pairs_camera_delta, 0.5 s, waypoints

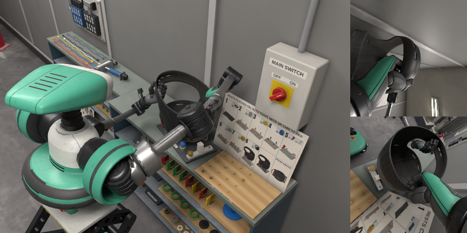R 189 -36 1403, 27 70 66, -82 -19 54, 6, tips 16 48 122, 21 68 126, 4 71 125, -12 80 121, -28 60 108. L -90 -166 1518, 4 -53 -85, -99 9 -10, 10, tips 14 -35 124, 21 -62 125, 4 -59 124, -12 -55 119, -27 -62 109. Base. Camera 1095, 0 -78 -62

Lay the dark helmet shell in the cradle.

R: position x=+0 y=+0 z=+0 rotation rx=-0.1 ry=+0.0 rz=+0.0 grip=+44 thumb thumb_x=+0 thumb_y=-30 thumb_z=+3 index index_x=+0 index_y=+14 index_z=+0 middle middle_x=+0 middle_y=+14 middle_z=+0 ring ring_x=+0 ring_y=+14 ring_z=+0 little little_x=+1 little_y=+28 little_z=+0 | L: position x=+1 y=+0 z=+0 rotation rx=+0.0 ry=-0.1 rz=+0.0 grip=+48 thumb thumb_x=+0 thumb_y=+27 thumb_z=+0 index index_x=+0 index_y=-25 index_z=+0 middle middle_x=+0 middle_y=-26 middle_z=+1 ring ring_x=+0 ring_y=-25 ring_z=+3 little little_x=+0 little_y=-26 little_z=+0 | base forward=+0 left=+0 turn_left=-0.1
